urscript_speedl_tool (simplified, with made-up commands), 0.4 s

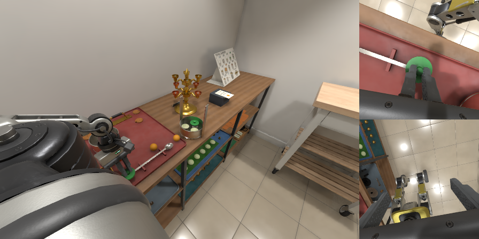R 348 58 32, 0 100 0, 71 0 -71, 110. L -200 456 269, 20 97 -15, -60 0 -80, 12. Base. Head 45 38. Camera 1312, 0 62 79, 100 0 0

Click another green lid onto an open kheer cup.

right: speedl(in_tool([0.000, 0.000, 0.000, 0.00, 0.00, 0.00]), a=5)
right: rq_move(0)
left: speedl(in_tool([0.065, -0.276, -0.026, 0.31, 0.01, -1.14]), a=5)
left: rq_move(238)
set_base([0.000, 0.000, 0.000])
set_head([0.00, 0.00])
